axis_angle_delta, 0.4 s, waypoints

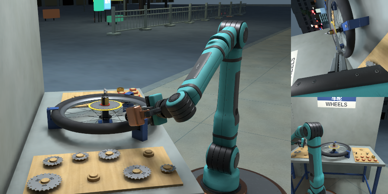R 524 135 167, 40 -86 -31, -13 28 -95, 2. Camera 884 1357 601, -29 -92 -28, -95 30 0

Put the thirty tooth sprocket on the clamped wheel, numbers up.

position: 5.5 -17.0 4.6; rotation: -0.34 -0.08 -0.94 23.9; gripper: 0.0
